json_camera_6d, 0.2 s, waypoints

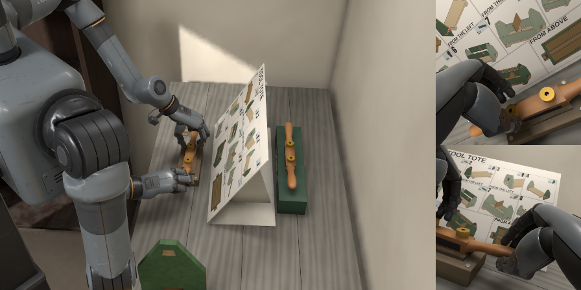R -104 108 1336, 52 22 82, 83 -34 -44, 21, tips 17 28 124, 25 63 125, 6 66 125, -13 41 65. L -81 -5 1427, -1 74 68, -100 3 -4, 31, tips 17 -23 124, 26 -70 125, 6 -71 124, -13 -40 66. Base. Camera 1063, 0 -73 -69
{"right": {"position": [-0.104, 0.108, 1.336], "rotation": [-0.186, -0.914, 0.360, 0.831, -0.342, -0.439], "gripper": 0.021, "thumb": [0.017, 0.028, 0.124], "index": [0.025, 0.063, 0.125], "middle": [0.006, 0.066, 0.125], "ring": [-0.013, 0.041, 0.065]}, "left": {"position": [-0.081, -0.005, 1.427], "rotation": [0.050, 0.674, -0.737, -0.999, 0.030, -0.041], "gripper": 0.031, "thumb": [0.017, -0.023, 0.124], "index": [0.026, -0.070, 0.125], "middle": [0.006, -0.071, 0.124], "ring": [-0.013, -0.040, 0.066]}, "base": [0.000, 0.000, 0.000]}

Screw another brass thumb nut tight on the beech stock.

{"right": {"position": [-0.104, 0.108, 1.336], "rotation": [-0.186, -0.914, 0.359, 0.831, -0.342, -0.439], "gripper": 0.019, "thumb": [0.017, 0.030, 0.123], "index": [0.025, 0.063, 0.125], "middle": [0.006, 0.065, 0.124], "ring": [-0.013, 0.041, 0.064]}, "left": {"position": [-0.082, -0.006, 1.430], "rotation": [0.498, 0.592, -0.633, -0.867, 0.337, -0.367], "gripper": 0.031, "thumb": [0.017, -0.023, 0.124], "index": [0.025, -0.070, 0.125], "middle": [0.006, -0.071, 0.125], "ring": [-0.013, -0.040, 0.066]}, "base": [0.000, 0.000, 0.000]}
